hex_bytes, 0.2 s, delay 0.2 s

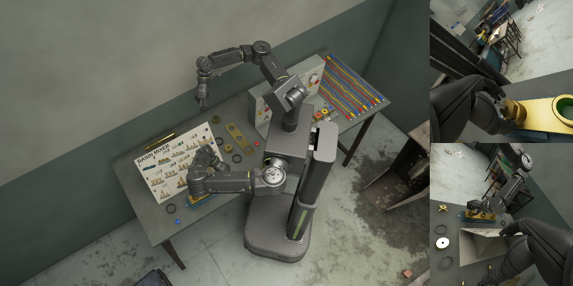R -155 1351 1069, 0 100 0, -24 0 -97, 70, tips 12 -2 105, 20 80 105, 5 80 105, -8 34 56, -18 33 49. L -82 1615 773, 1 100 0, -90 1 44, 43, tips 12 -12 105, 20 -67 105, 6 -67 105, -8 -34 55, -18 -33 49. Base. Camera 1692, -7 85 52, 100 8 0

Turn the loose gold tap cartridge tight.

80080080080080080020B8008008008008008008008008008008008008008008008047FB8087F48186A3796800800800800800800800800800800800800800800800800800800
